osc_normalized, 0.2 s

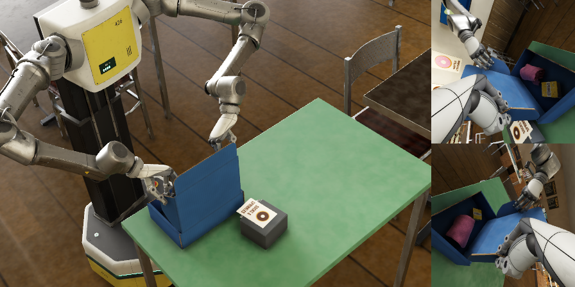R 580 -256 221, 48 -13 -87, 25 97 0, 0, tips 16 34 133, 24 46 133, 6 51 133, -11 70 130. L 629 -11 223, 50 -8 -86, 15 99 -1, 0, tips 16 -34 133, 23 -46 133, 7 -50 133, -12 -69 130. Base. Camera 1500 -996 1536, -50 53 -69, 77 63 -8

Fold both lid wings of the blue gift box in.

[0.007, 0.032, 0.003, 0.000, 0.000, 0.000, 1.00, -0.007, -0.046, 0.028, 0.007, 0.027, 0.024, 0.003, 0.007, 0.011, 0.000, 0.000, 0.000, -0.003, -0.029, -0.003, 0.000, 0.000, 0.000, 1.00, 0.005, -0.013, -0.009, 0.000, 0.000, 0.000, -0.006, 0.004, 0.004, 0.000, 0.000, 0.000, 0.000, 0.000, 0.000]
